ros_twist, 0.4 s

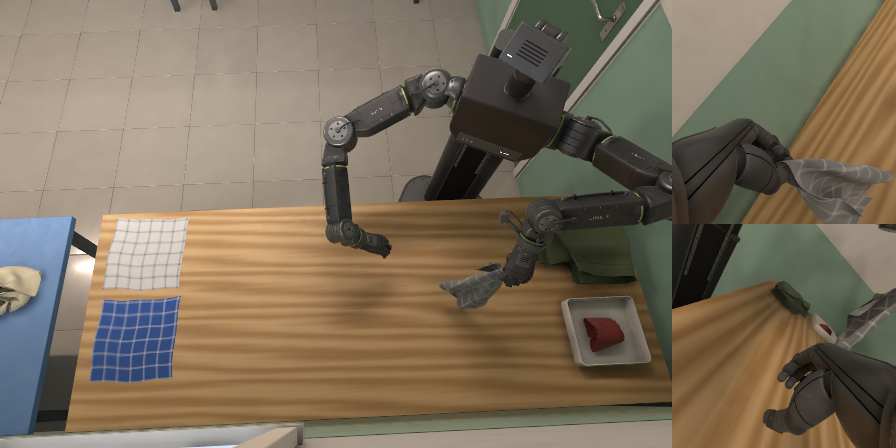R 485 -202 874, -5 13 -99, -34 93 14, 35, tips 12 16 105, 18 63 105, 3 63 105, -11 64 102, -23 65 92. L 511 143 1127, 0 -1 -100, -100 -9 0, 0, tips 12 -40 102, 18 -47 105, 3 -47 104, -10 -44 102, -23 -45 91. Base. Camera 969 -137 2217, -35 -15 -92, -40 92 0

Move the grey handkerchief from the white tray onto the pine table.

right_twist: {linear: {x: 0.000, y: -0.001, z: 0.000}, angular: {x: 0.00, y: 0.00, z: 0.00}}
right_gripper: {position: 0.035}
right_thumb: {thumb_x: 0.000, thumb_y: 0.000, thumb_z: 0.000}
right_index: {index_x: 0.000, index_y: 0.000, index_z: 0.000}
right_middle: {middle_x: 0.000, middle_y: 0.000, middle_z: 0.000}
right_ring: {ring_x: 0.000, ring_y: 0.000, ring_z: 0.000}
right_little: {little_x: 0.000, little_y: 0.000, little_z: 0.000}
left_twist: {linear: {x: 0.000, y: -0.001, z: 0.000}, angular: {x: 0.00, y: 0.00, z: 0.00}}
left_gripper: {position: 0.000}
left_thumb: {thumb_x: 0.000, thumb_y: 0.000, thumb_z: 0.000}
left_index: {index_x: 0.000, index_y: 0.000, index_z: 0.000}
left_middle: {middle_x: 0.000, middle_y: 0.000, middle_z: 0.000}
left_ring: {ring_x: 0.000, ring_y: 0.000, ring_z: 0.000}
left_little: {little_x: 0.000, little_y: 0.000, little_z: 0.000}
cmd_vel: {linear: {x: -0.014, y: -0.237}, angular: {z: 0.173}}
